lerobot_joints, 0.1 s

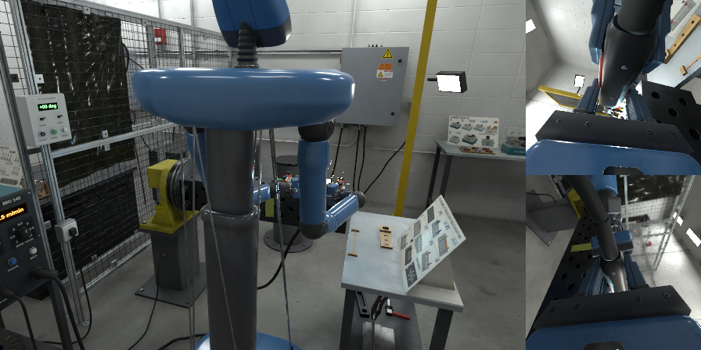R joints 26 -2 101 86 -93 6, 476 -163 250, 40 91 -7, 0 8 100, 39. L joints -25 10 79 98 -41 -4, 550 -166 249, 41 -91 8, 0 -9 -100, 46. Torso joints 657. Base. Camera -937 -372 791, 90 29 -31, 31 -95 1
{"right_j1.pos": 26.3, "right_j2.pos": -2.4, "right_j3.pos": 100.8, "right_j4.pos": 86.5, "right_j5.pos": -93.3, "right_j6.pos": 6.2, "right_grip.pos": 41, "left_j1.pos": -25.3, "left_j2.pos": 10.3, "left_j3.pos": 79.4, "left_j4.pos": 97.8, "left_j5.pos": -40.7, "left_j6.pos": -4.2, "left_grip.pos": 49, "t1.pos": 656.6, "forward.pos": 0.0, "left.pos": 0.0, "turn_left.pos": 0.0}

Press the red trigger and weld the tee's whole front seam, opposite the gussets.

{"right_j1.pos": 26.6, "right_j2.pos": -2.4, "right_j3.pos": 100.6, "right_j4.pos": 87.3, "right_j5.pos": -93.6, "right_j6.pos": 5.8, "right_grip.pos": 31, "left_j1.pos": -25.6, "left_j2.pos": 10.2, "left_j3.pos": 79.2, "left_j4.pos": 98.2, "left_j5.pos": -40.4, "left_j6.pos": -5.0, "left_grip.pos": 40, "t1.pos": 656.9, "forward.pos": -0.1, "left.pos": 0.0, "turn_left.pos": 0.0}
